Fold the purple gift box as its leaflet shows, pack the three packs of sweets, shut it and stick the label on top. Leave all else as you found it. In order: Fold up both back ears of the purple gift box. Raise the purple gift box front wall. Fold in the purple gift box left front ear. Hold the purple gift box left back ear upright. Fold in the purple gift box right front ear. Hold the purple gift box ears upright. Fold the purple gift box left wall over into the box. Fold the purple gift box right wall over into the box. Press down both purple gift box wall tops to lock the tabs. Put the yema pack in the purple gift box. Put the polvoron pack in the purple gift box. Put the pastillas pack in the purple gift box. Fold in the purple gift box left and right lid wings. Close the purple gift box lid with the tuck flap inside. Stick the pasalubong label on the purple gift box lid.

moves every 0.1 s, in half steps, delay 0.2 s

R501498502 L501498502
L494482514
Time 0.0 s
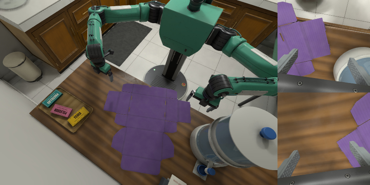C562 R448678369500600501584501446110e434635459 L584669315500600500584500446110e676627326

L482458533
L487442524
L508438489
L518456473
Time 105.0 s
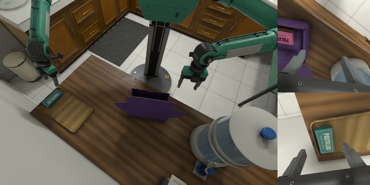C562 R370674354484595474586500448079e381588456 L568656336497598480599500484078e661584362

R489528481
R478558459500502500497
R475572452e513528421
R477570458
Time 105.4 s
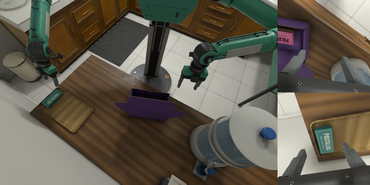C562 R369678352484595474586500448078e381591450 L568656336497598480599500484078e661584362

R483560468499502503500
R490556483
R493546490
R495538494
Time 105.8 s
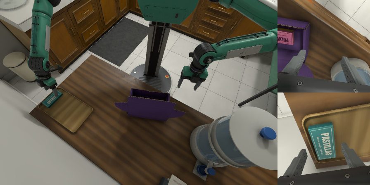C562 R364692343484595474585500447076e384597438 L568656335497598480599500484078e661584362

R498520496
R502506499
hold
R503496501500500500471
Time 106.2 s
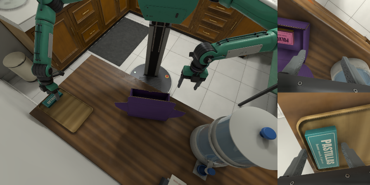C562 R363699341484595474585500447076e386600435 L568656336497598480599500484078e661584362

hold
hold
hold
hold
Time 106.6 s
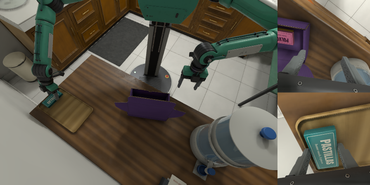C562 R363699341484595474585500447058e386600435 L568656336497598480599500484078e661584362

hold
R504464503
R504428503
R509402505
R517400507e489462528
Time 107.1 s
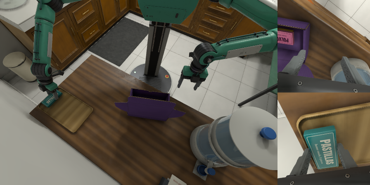C562 R363693341484595474585500447058e384597438 L568656335497598480599500484078e661584362

R535406508500504500500
R555424505500508500500
R580454501500516500500
R598478497500522500500
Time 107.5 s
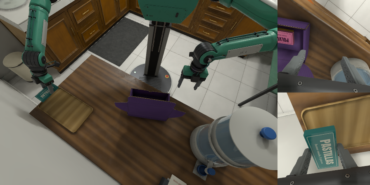C562 R369675343483595474583500444058e382590444 L568656336497598480599500484078e661584362

R613492495499524498500
R618496497499526498500e509502463
R616496497500526500500e512504452
R616494497502526499500e515504444
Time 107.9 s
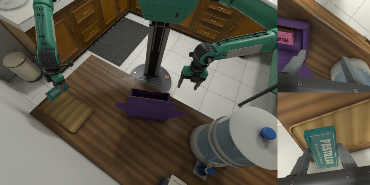C562 R391672342479595477572500431058e383590441 L568656336497598480599500484078e661584362

R616496497502526499500
R616496497500526500500
R618496497499526498500
R616498497499526498500e533514426
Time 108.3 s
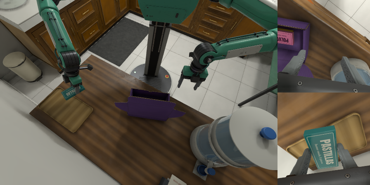C562 R415671341474595482558500419058e387592429 L568656336497598480599500484078e661584362

R616496497500528500500e538512422
R615496498500526500500e545514418
R616496497502526499500e551520418
R615496496502526499500e555520420
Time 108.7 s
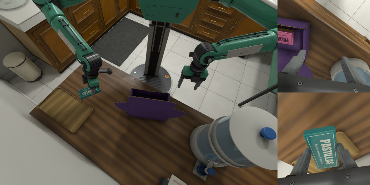C562 R441671340471595488539500408058e394595414 L568656336497598480599500484078e661584362

R615498496500526500500e563520419
R615498494500526500500e570522420
R615498489499524498500e576524423
R615500485499524498500e584522424
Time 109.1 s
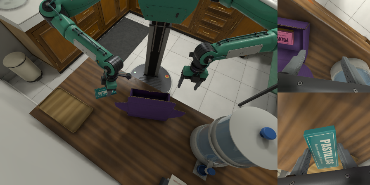C562 R465671338469595494521500402058e407599397 L568656336497598480599500484078e661584362

R614502483500524500500
R613502481500522500500
R611502482500522500500
R611502482497522499500e600520445
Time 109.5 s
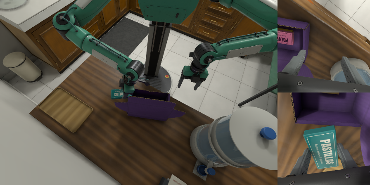C562 R485672334469595499507501400058e424604383 L569656336497598480599500484078e661584362

R611504482497522499500e603514451
R607508482499522498500
R588532484500516500500
R565556487500510500500
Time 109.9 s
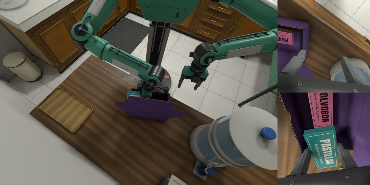C562 R511674329469595504488500401058e445608373 L569656336496598480599500484078e661584362

R538568491
R518564496
R504554500e520524504
R499538503e511516504
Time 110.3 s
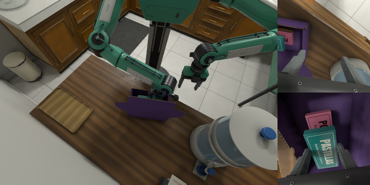C562 R518686327469595505485501401058e457616372 L569656335496598480599500484078e661584362

R496520502e505508502
R497506504
hold
hold
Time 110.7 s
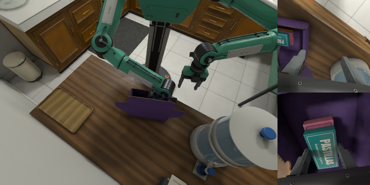C562 R519691327469595505486500401058e458617372 L569656336496598480599500484078e661584362

R496504502500500500517
hold
hold
R499496503
R505474502500500500503
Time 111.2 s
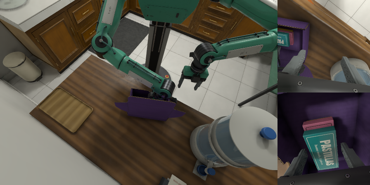C562 R518692327469595505486500401075e458618372 L569656335496598480599500484078e661584362

R518434500
R518410500499494498500
R503414507500484496500e480454490
R482430513501476493504
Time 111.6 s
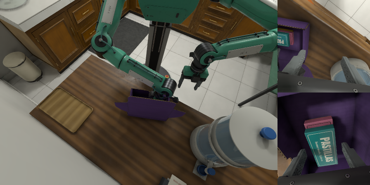C562 R521681327469595504487500401078e458613370 L569656336496598480599500484078e661584362

R463442520502468490500
R455450522504464489500
R453452522504462489500
R456454523504462489504
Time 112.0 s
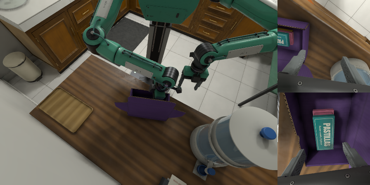C562 R517669330474597499506501400082e446606372 L569656336496598480599500484078e661584362

R457452521504462489500
R455452522504464489500
R455452522502464490500e437472530
R455452522502462490505e440468531
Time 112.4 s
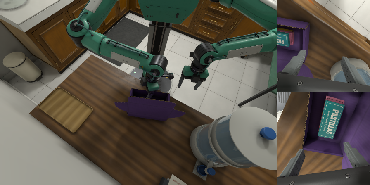C562 R508660334482598496533502406086e432601377 L569656336496598480599500484078e661584362

R456452523504462489500
R462454514502462490500 L493488495501500502504
R474458497498464492500 L481470483503504505500
R483462484496464491504 L472458474503506507506
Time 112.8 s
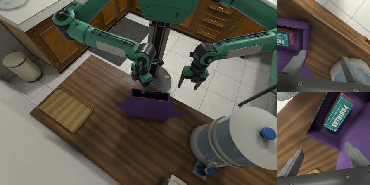C562 R498650338492599494557500418091e419595385 L569656336496598480599500484078e660584362

R487462477494464492500 L470454470504506509500
R487462477494464492500 L467454469506506508504
R489462481494466492500 L468452471506506508500
R488462479494466492504 L468452471504506509504
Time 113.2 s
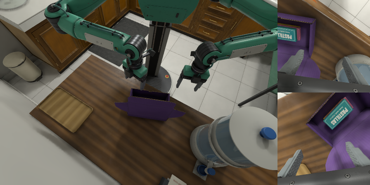C562 R495641334501599489579493439095e415592388 L562647329490598484598507480089e658581360

R488462479494464492500 L468452471504506509500
R488460479494464492500 L470454470504506509504
R488462479494464492500e491488509 L470454470504506509500e477484489
R488462479494464492504e492484506 L469454473504506509504
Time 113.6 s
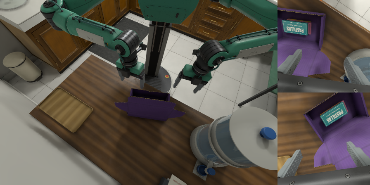C562 R492634329510599487591486461099e412590390 L555637322483598488596514476097e654579358

R488462479494464492500 L468452471504506509500
R487462482494464492503 L468454471506506508504
R488460479494466492500 L470454470506506508500
R490470485495472494500 L476464478503504507500
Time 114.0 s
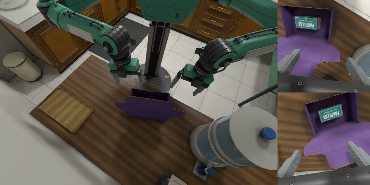C562 R490627325518597487597480484106e410587392 L550629317477597492594520473105e648576355

R497484495 L489480490
hold
hold
hold
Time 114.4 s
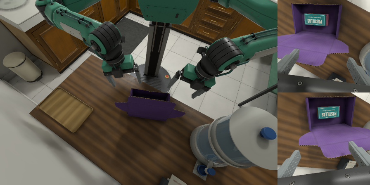C562 R488622322524596488597476500106e409587392 L546623312474596495593524472105e645576354

hold
R498500501
R498502501 L502498504
hold
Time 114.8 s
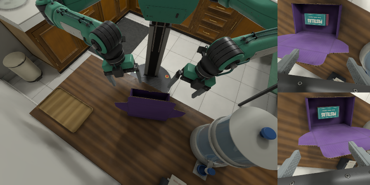C562 R489622322524596488597476500106e410587392 L546623312473596495593524472105e645576354

hold
hold
R497528490503488492500 L497528488505512506500
R495558476506476484500 L495558471511526513500
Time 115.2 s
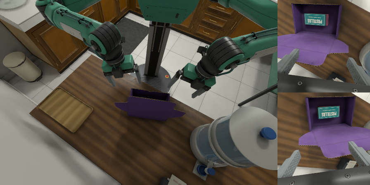C562 R488623322524596488597476500106e409587392 L546623313473596495593524472105e646576354

R494578465508470480500 L493578463514532515500e477560489
R496576464507470481500 L495576462512530516500e472556489
R498574472503478483500 L495574471508520516500e480554494
R498572483498490486500 L496570482502510514500
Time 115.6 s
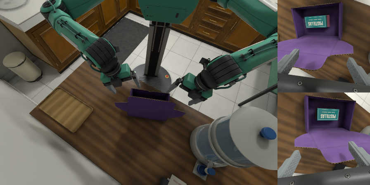C562 R487634317536593497593465514106e412596391 L545635307466594508584534459105e642586352

R499556494493506490500 L497556493497494512500
R502542504492520493497 L498542501494480510500
R505536511494530496500 L500524509494470505500
R508534512496536497500 L500510509495466503497
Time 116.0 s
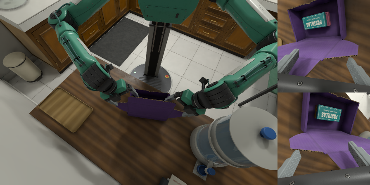C562 R487646313544590496589458519104e411603393 L543648303457590511579543456105e643595353

R510534511498538496500e482510522 L499504507496462500500
R512532512497538493500 L499502507496462500500
R513530514496536491500 L497502508494462501500e516484506
R517530516496536491500 L496502511494462501497
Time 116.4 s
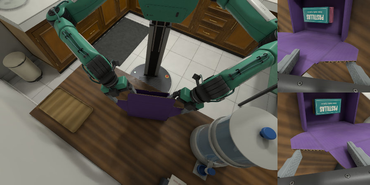C562 R487646315538590479592460495100e407602398 L543650305455589493588543478102e648594356

R519530516494536492500 L493500512495462503500
R522528514492536493495 L489500514493462503496
R528526511491536491500 L484500517493464503500
R534520510490536489489 L478498519493466503494
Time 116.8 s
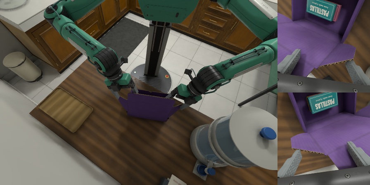C562 R489647317532589467589460477101e405603400 L543651308457588479590544496096e651592357

R544514512488528488500 L468496522492472506500
R545508511489516490505 L465496524492482506505
R525502506498498496500e509500491 L480492514502500499500
R498496501512484501504 L502486504511516490508
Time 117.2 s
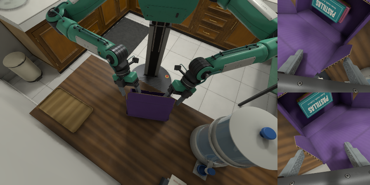C562 R495649320526585455580455461091e407607399 L538651311460584464587547513089e649594356

R482490500520476504500 L517480494517524485500
R479486503520472506505 L521482497520526486504
R482480504520472506500 L521478499520528486500e490472494
R480478505521474508504 L523480502520528486504
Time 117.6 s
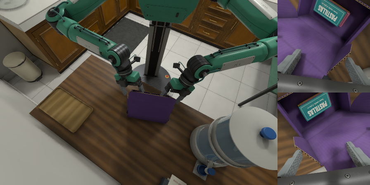C562 R494647320528591468587462468102e407602397 L539648311463590478592539505102e647589355

R480478505522474509500 L522478500517526485500
R480478505521474508500 L521480499517526485500
R483462502516478506500 L515464495515522489500
R486446498513484505500 L511446495512516492500
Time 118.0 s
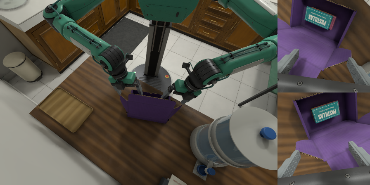C562 R490644321527595486593470479106e410597394 L543644311469595494595530493106e644585353

R493424495 L506422495506508495500
R497414495504498503500 L502412495
R501438497 L501438497e487470495
hold
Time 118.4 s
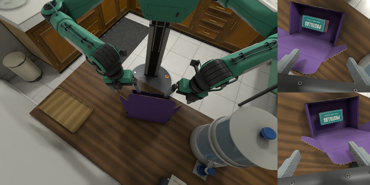C562 R488629319526597496595474485106e412591390 L545629309474597504595526485106e642579352

R499500503500500500500
L500500500
R499500498 L501500497
R496502473500502500500e518492482 L498500472500502500500
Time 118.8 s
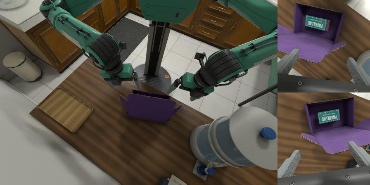C562 R487626319526597496596474486106e413590390 L545627309474597504595526485106e641577352

R493504448500504500500 L491502444500504500500
R492510442500504500500 L488508433500504500500
R494518454500504500500 L491512440
R497520484 L497516470498502501500
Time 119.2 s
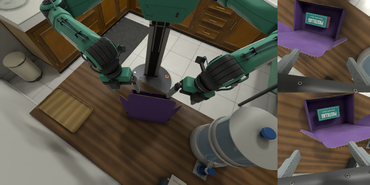C562 R487627312526597496595474484106e417589386 L544627301474597505595526484106e635578350

R500514509 L501516502
R504510522 L504514518
R505508524 L504510522e505498502
R507510528 L505510529e513498505
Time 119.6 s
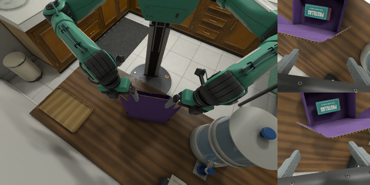C562 R486631309526597496595474483106e417590386 L543631296474596505595526482106e633580349

R507510534 L506508535
R508512540 L508512540
R508520545 L510518544
R507526543 L508528545
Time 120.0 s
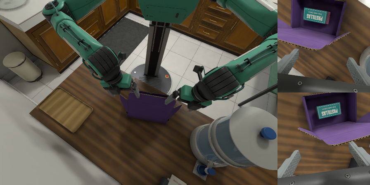C562 R487633315525597495595474483106e414592389 L544633302474597504595526483106e638580351

R506536539 L506538541
R507546532 L506546535502500499500
R505550524e495522509 L506550526
R503554516e498518505 L503554516
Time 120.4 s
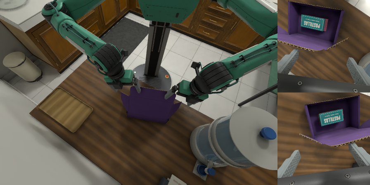C562 R488640323525597495595474483106e410596393 L546640310474596504595526483106e643584352

R502544508e503516501 L502546508
R498488505 L504488505
R494426501 L507428501e502464499
R490400480e503474492 L501402479e488452494
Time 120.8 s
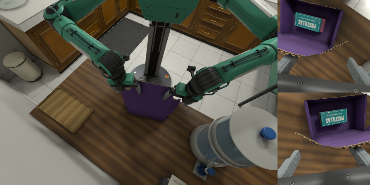C562 R489650325525597496595474482106e410598394 L546650312474597505595526483106e643587353

R490414456e524464471 L494414454
R487456426500502500500e538472459 L487454426500498500500
R484490412500506500497e545490459 L486492411500494500497
R489528435498514496500e527514478 L490526434500484504500
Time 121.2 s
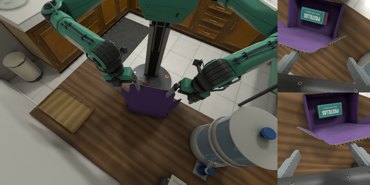C562 R487632319526597495595474483106e413591389 L546632306474597505595526483106e639579351

R492542464497526495494 L494542465499474507491
R496552491495534494500 L500550491497466508500
R499554503494538492500 L501554502497464508500
R502558508497534493500 L502556508499466507500
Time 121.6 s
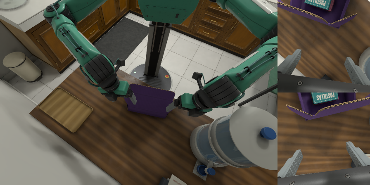C562 R484638306527596492591471470097e415595388 L544639294471596502596529496096e636584350

R508554512498528496500 L498556514500472504503
R523536520499522498500 L488538526499478503500
R535516527498520496503 L478518537499480503500e500502500
R541504529497516495500 L473504542498484505500
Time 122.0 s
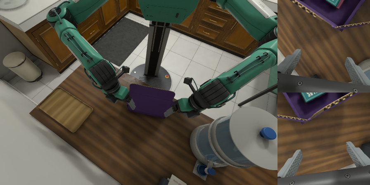C562 R486650308528594483580467450097e413601391 L543651296468594493593533519099e639589351

R540504527496512495500 L471502541499488507500
R538506524496506495500e501508502 L473506537497494508500
R536510525493502495500e501508502 L476508534497498508500
R527514529491494495500 L486514536493506508500
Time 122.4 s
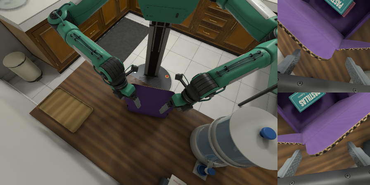C562 R493651313529593478574464444100e413603392 L538652303465593490589537527099e640589351

R520518537488488494500 L495520540490512507500
R515524540488484497500 L501526544490516507500
R511530541488480499500 L503530543492518506500
R511536537492478497500 L501536539494520505500
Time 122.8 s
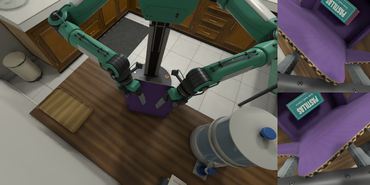C562 R499656320534590472576457452100e410606396 L535656311459590486588543518099e644593353

R509540533494478496500 L503540534495522504500e511522508
R508544531496478497500 L502544532497524504500e508522507
R509544529497478499500 L500542529497522504500e503524505
R507530519499486498500 L501530520499514503500
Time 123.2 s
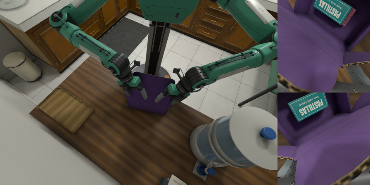C562 R500662326538588473582454465099e408610400 L536663318455589489589546504099e647597355

hold
L499500503
hold
R499496503 L501496502
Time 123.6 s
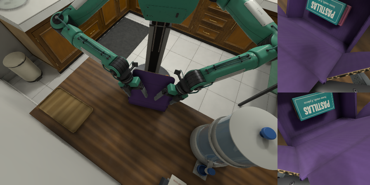C562 R501668329541588476584453472100e407612401 L536668320453588492588547496099e647599356

R487478504 L506486499
R474458506 L511474495
R468444507 L513466496
R466446507 L512464497
